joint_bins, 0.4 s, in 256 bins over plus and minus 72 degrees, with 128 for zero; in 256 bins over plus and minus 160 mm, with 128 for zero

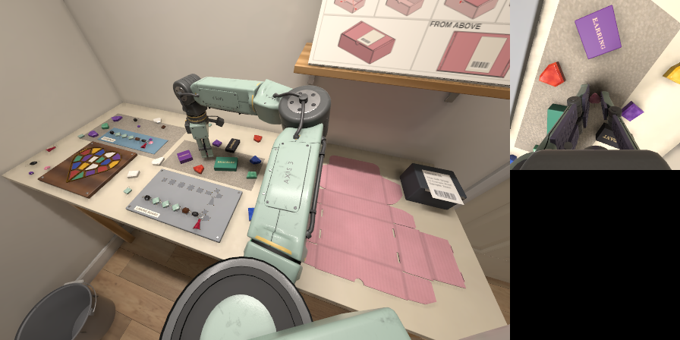R joints 36 109 -99 87 -71 83 140, 787 69 812, 0 0 -100, 100 -3 0, 19. Torso joints 565. Base. Head -11 49. Camera 233 -15 1292, 65 -13 -75, -20 -98 0

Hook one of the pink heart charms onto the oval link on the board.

134 131 135 138 130 132 108 35 128 128 128 128 128 128
